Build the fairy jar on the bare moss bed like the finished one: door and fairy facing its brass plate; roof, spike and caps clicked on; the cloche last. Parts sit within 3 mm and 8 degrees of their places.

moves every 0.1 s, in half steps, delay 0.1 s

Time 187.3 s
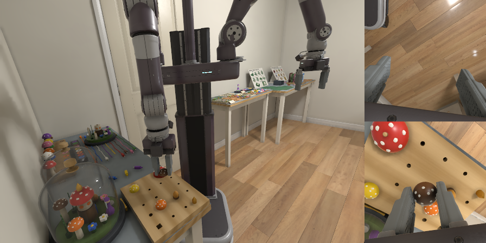C518 R477582372500600500599500488033e473457389 L645538447499600500600501491094e610421450

R423488575501510498500
R419490578501510498500
R419492578502508501500
R419492578501508503500
R419492578501508503500
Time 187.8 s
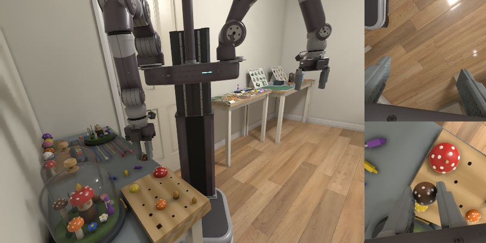C518 R457579391501600500598499480033e456451392 L645538447499600500600501491094e610421450

R418490579502510501500
R418490579502510501500
R418492579502508501500
R418492579501508503500
R418492579501510503500
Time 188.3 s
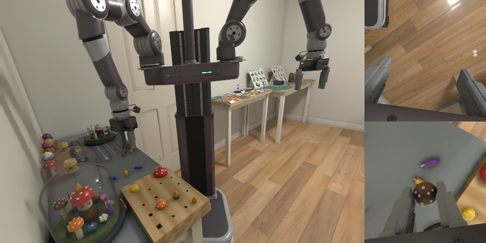C518 R436576411501600500596499472033e429450402 L645538447499600500600501491094e610421450

R418492579502510501500
R418492579502508501500
R418492579502508501500
R418490579502510501500
R417490576501510503500
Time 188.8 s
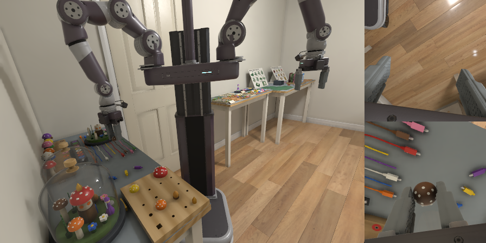C518 R414574431501600500594499465033e404447427 L645538447499600500600501491094e610421450

R417492576501508503500
R419492578503508502500
R419490578503510502500
R419490573502510501500
R423492571500508500500
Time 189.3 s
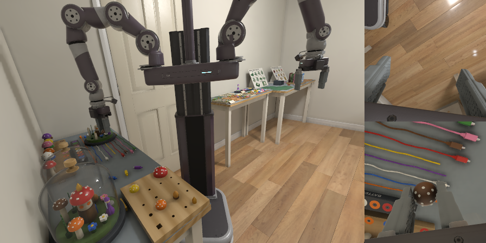C518 R393571452500600500590500457033e395444453 L645538447499600500600501491094e610421450

R440494555500506500500
R461496535
R473498526502504501500
R474496524
R474496524500502500500
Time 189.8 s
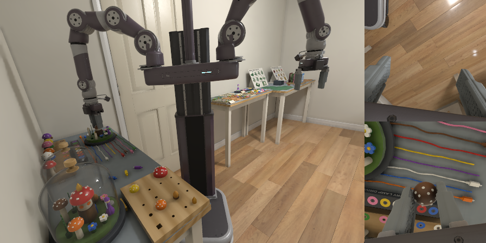C518 R378570464500600500588500453033e392444465 L645538447499600500600501491094e610421450

R472496528500504500500
R456494543502506501500
R433492562502506501500
R422490572500508500500
R420490576500510500500
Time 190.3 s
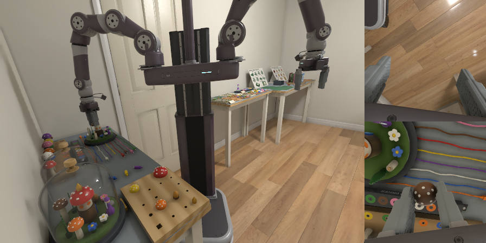C518 R367569475500600500586500449033e391446473 L645538447499600500600501491094e610421450

R423490575502508501500
R428492571502508501500
R437500558502508501500
R448510548502506501500
R463526534
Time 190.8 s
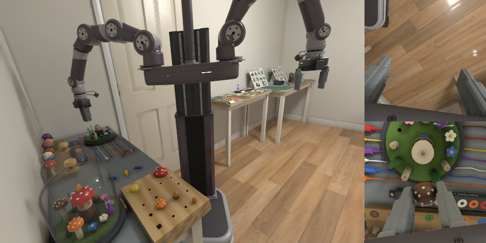C518 R347567494501600500582499443033e388455484 L645538447499600500600501491094e610421450

R477542519501502503500
R489546507
R495538501
R498522499
R501508498
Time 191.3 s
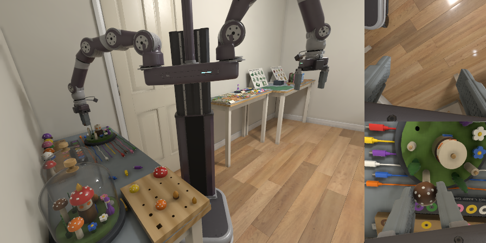C518 R341577499500600500581500441033e387468487 L645538447499600500600501491094e610421450

hold
hold
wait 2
R502498497
R503498495
hold
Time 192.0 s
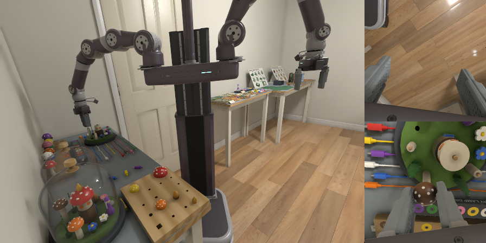C518 R341578499500600500581500441033e387469486 L645538447499600500600501491094e610421450

hold
hold
R501506498
R503514499
R503516499
R501512498
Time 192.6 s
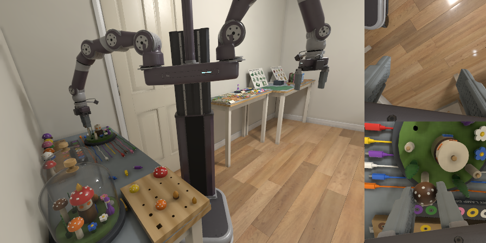C518 R342580499500600500581500441033e387471486 L645538447499600500600501491094e610421450

R501506498
hold
hold
R501504498
R501508498
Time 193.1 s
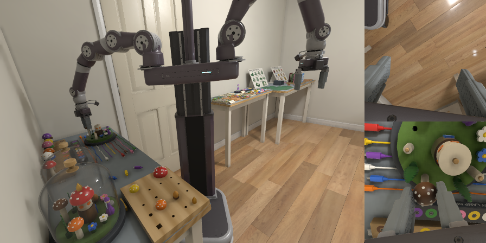C518 R342582499500600500581500441033e387472486 L645538447499600500600501491094e610421450

R501510498
R501512498
hold
hold
R501504498
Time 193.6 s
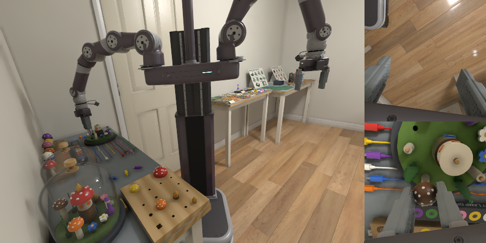C518 R342582499500600500581500441033e387474486 L645538447499600500600501491094e610421450

R501498498
R501492498
R501486498
hold
hold
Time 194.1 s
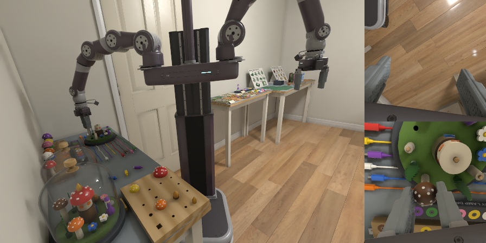C518 R342581499500600500581500441033e387471486 L645538447500600500600500491094e610421450

hold
hold
R501506498
R501512498500500500510
R501508498500500500508
hold
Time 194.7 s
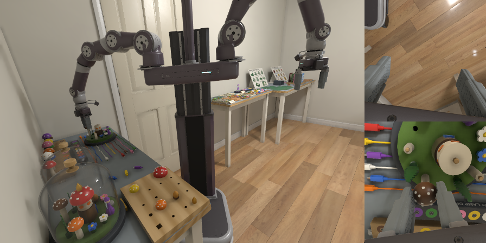C518 R342582499500600500581500441038e387473486 L645538447499600500600501491094e610421450

hold
R501496498
R501478498
R502458497
R507442492500502500500
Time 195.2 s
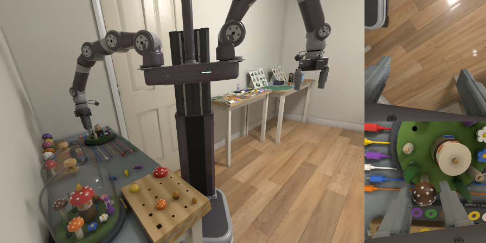C518 R342581499500600500581500441041e387471486 L645538447499600500600501491094e610421450

R513436487
R528448472500504500500
R544470457501508498500
R560490438501512498500
R573502425500514500500
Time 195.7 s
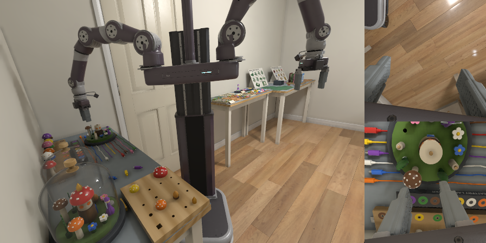C518 R348568493499600501579501438041e389455483 L645538447499600500600501491094e610421450

R581508418498516499500
R584510417498516499500
R583510419499516497500
R584510417499516497500
R582510416498516499500
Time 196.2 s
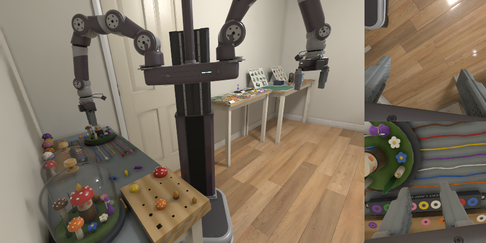C518 R368570473500600501569501428041e391446471 L645538447500600500600501491094e610421450

R582510416500516500486e518498434 Le502500501
R582512416500516500500
R584512417500516500500
R583510419501516498500
R581510418501514498500
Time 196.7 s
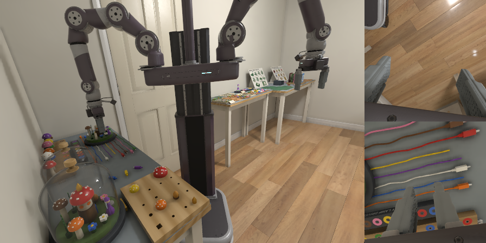C518 R391572452499600501557501418027e395445453 L645538447499600500600501491094e610421450

R582512416498514499500
R582512416498516499500
R581510418498516499500
R583510419498516499500
R581510418497516498500
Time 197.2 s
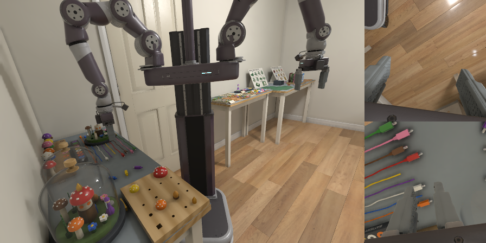C518 R413575431500600502545502411027e407448427 L645538447499600500600501491094e610421450

R581512418497516498500
R581512418498516499500
R581510418498516499500
R582510416497516498500
R581510418497514498500
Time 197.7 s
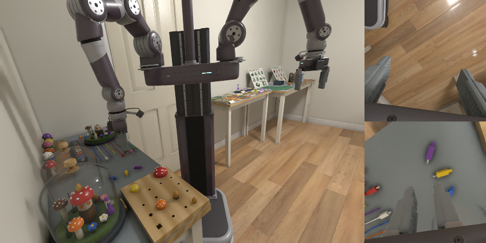C518 R435578410499600502531502405027e432451404 L645538447499600500600501491094e610421450

R581510418499514497500
R581510418499516497500
R580510417498516499500
R580510417498516499500
R579512419498516499500
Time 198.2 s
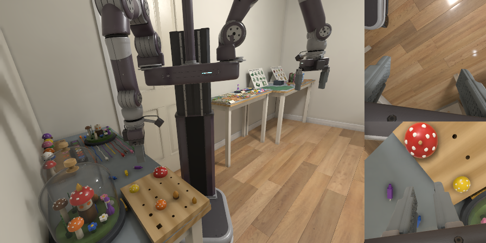C518 R458580388500600501518501402027e457453394 L645538447499600500600501491094e610421450

R580514420498516499500
R579516419498514499500
R574520426499514497500
R563524437499512497500
R551526449498510499500
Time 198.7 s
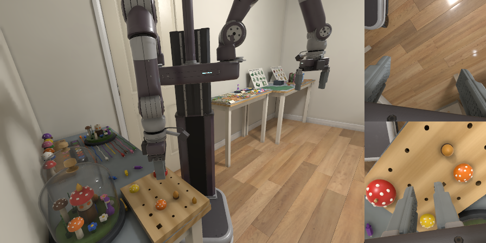C518 R478585368500600502504502400027e473461390 L645538447499600500600501491094e610421450

R537522461498508499500
R525516473
R513508487
hold
R500500500
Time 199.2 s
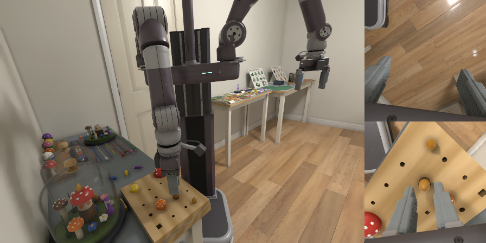C518 R488590359500600502498502400027e479470389 L645538447499600500600501491094e610420450

hold
hold
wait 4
R498498503
R497498505
R497498505
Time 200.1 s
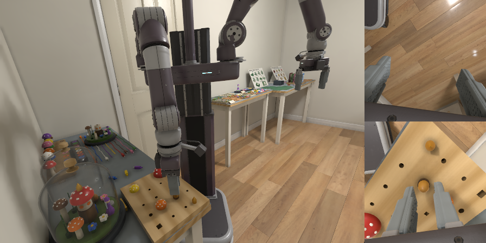C518 R488590359500600501498501400027e479470389 L645538447499600500600501491094e610421450

hold
hold
R496510502498502499500
R498524503
R498532503
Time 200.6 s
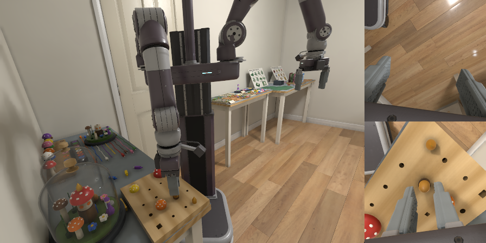C518 R487592359501600501497501400027e479471389 L645538447499600500600501491094e610420450

R499530502
R498524503
R499516502
R499508502
hold
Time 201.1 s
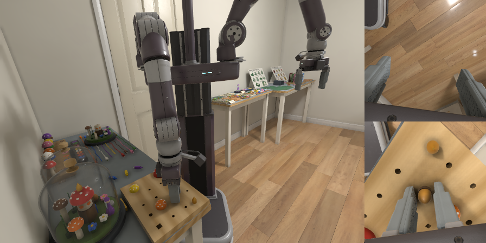C518 R488599360501600501497501400027e479478389 L645538447499600500600501491094e610420450

hold
R497498501500500500495
hold
R499498502500500500495
R499498502
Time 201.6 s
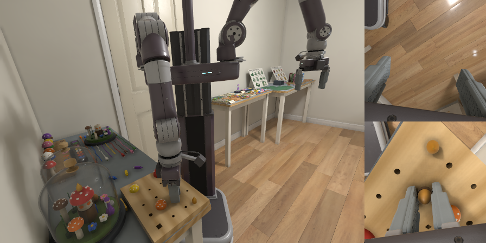C518 R487599360501600501497501400019e479478389 L645538447499600500600501491094e610421450

R499498502500500500495
hold
R499498502498500499495
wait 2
R499480502
R496456502
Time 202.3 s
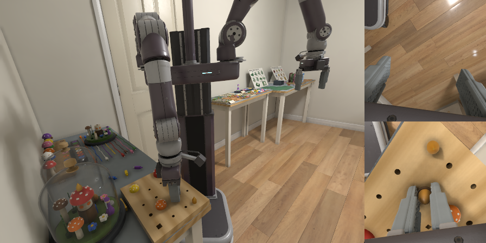C518 R488599360501600500497500400019e479478389 L645538447499600500600501491094e610421450

R494436506
R489426510502500501500
R478434522
R461452535
R441470553
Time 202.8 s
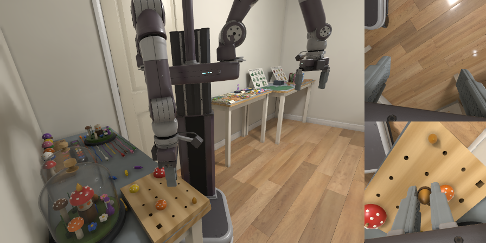C518 R485583361501600500497500400019e477462390 L645538447499600500600501491094e610421450

R423482566
R416490575
R415492580
R414492582
R416492583e430486547 Le502500501
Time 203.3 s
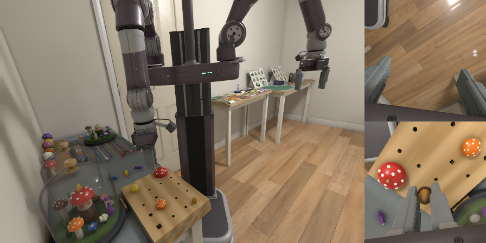C518 R466578378501600500497500400019e464453393 L645538447499600500600501491094e610421450

R417492585
R417492588
R417492585
R418494586
R419494585
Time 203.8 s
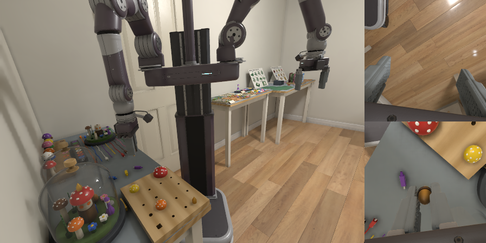C518 R444576399500600500497500400019e444449404 L645538447499600500600501491094e610421450

R420492583
R421492586
R423492587
R423492587
R425492588
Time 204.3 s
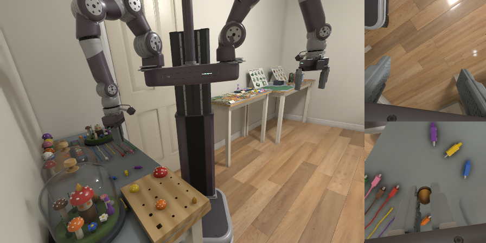C518 R423574421501600499497499400019e421447422 L645538447499600500600501491094e610421450

R426492589
R426492589
R426492589
R426492589502498501500
R428492590
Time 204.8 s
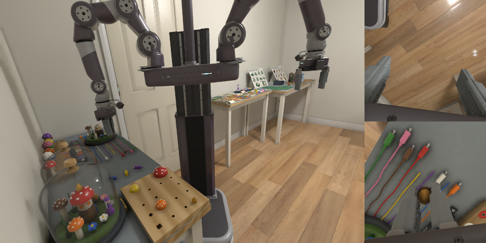C518 R403572445501600500497500400019e407445447 L645538447499600500600501491094e610421450

R430492591
R426490593
R426490593
R429490595
R433492597
